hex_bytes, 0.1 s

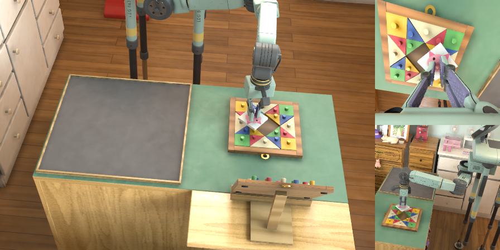R 249 1193 1115, -1 100 0, -99 -1 -14, 10. Base. Camera 2022, 2 75 66, 100 -3 0

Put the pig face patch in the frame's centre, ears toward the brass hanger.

7D8757825807801881FFF800800800
